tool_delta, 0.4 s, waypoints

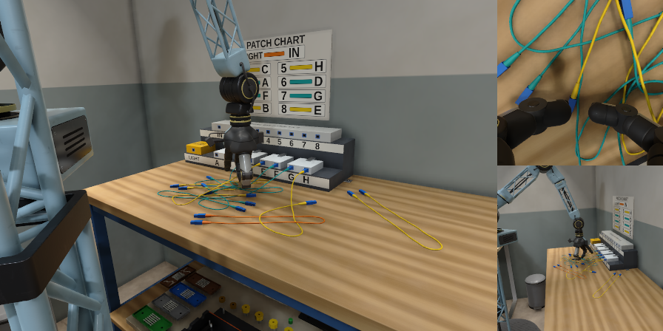R -28 306 866, -1 100 3, -19 -3 98, 17, tips 0 -21 158, 30 125 157, 0 19 160, -30 125 156. Base. Camera 347, -1 28 96, 100 4 0

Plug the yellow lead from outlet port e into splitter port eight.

R511498533497500500490t500505500i500500500m500495500r500501500 B500500500
